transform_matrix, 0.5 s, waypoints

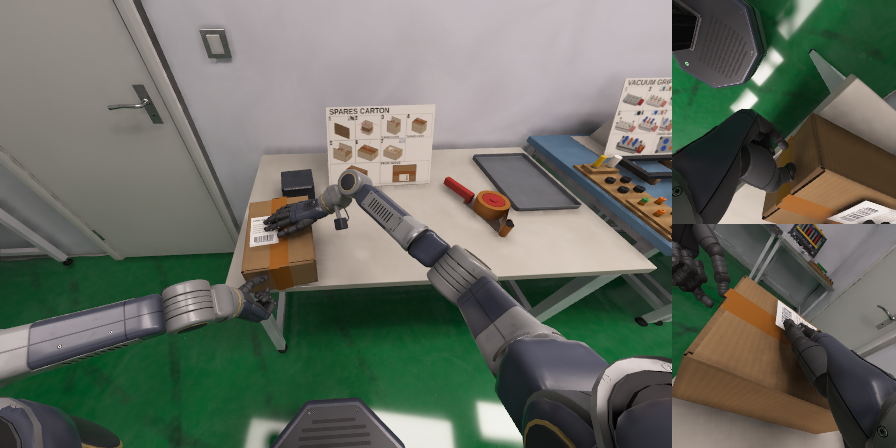R 573 76 837, 2 19 -98, 6 98 19, 30, tips 55 104 74, 25 144 96, -4 153 102, -17 144 98, -40 123 85. L 420 162 831, 86 -32 -38, 42 4 91, 10, tips 14 -30 123, 15 -67 125, 6 -43 74, -10 -40 66, -22 -39 59. Base. Head -3 47. Camera 111 -3 1381, 68 -4 -73, -5 -100 0
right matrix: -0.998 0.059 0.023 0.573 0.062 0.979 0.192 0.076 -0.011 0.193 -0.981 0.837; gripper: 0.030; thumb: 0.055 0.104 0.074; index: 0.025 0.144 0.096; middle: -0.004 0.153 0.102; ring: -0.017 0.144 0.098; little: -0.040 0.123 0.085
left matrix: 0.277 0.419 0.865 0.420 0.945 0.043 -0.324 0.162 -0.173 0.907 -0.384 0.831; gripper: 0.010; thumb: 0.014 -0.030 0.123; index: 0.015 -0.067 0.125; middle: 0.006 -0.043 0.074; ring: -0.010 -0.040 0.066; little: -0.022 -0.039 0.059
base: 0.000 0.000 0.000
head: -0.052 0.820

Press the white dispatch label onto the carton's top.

right matrix: -0.999 0.041 0.004 0.512 0.041 0.989 0.143 0.067 0.002 0.143 -0.990 0.828; gripper: 0.014; index: 0.029 0.140 0.100; middle: 0.005 0.139 0.116; ring: -0.017 0.145 0.098
left matrix: 0.276 0.415 0.867 0.424 0.946 0.042 -0.321 0.163 -0.170 0.909 -0.381 0.830; gripper: 0.016; thumb: 0.017 -0.023 0.125; index: 0.014 -0.067 0.125; little: -0.021 -0.039 0.059
head: -0.066 0.812
